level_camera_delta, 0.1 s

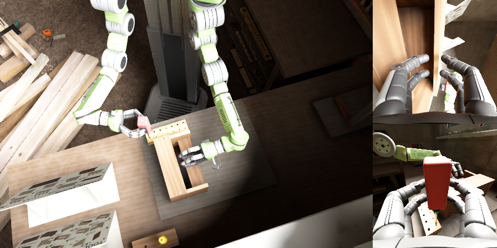R -211 1161 476, 98 16 -13, -13 0 -99, 35, tips 18 -22 144, 18 29 147, -18 29 147, -18 -22 144. L -36 1235 338, -93 24 -30, -23 -97 -7, 23, tips 19 19 147, 18 -20 146, -18 -19 146, -18 19 147. Base. Camera 2208, -2 92 38, 100 2 0

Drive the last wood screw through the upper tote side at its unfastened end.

R501474501500500500485t500537480i500445464m500445465r500548469 L500499501500500500499t500500500i500500500m500500500r500500500 B500500500
